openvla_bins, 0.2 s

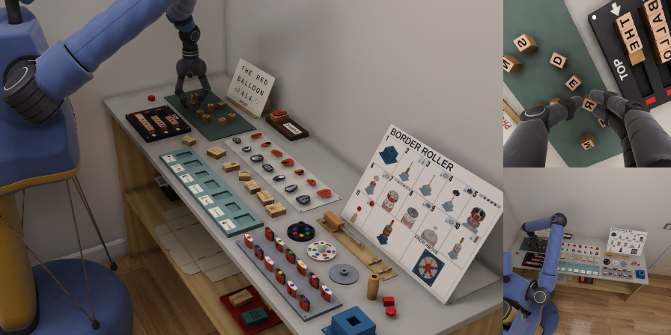R -220 -251 2370, 0 85 52, -100 -2 3, 13, tips 0 -19 176, 15 13 176, -15 21 179. Base. Camera 1065, 0 -85 -52

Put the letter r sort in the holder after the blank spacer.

125 120 122 128 122 124 0 128 128 128 128 128 128 128 128 128 128 128 128
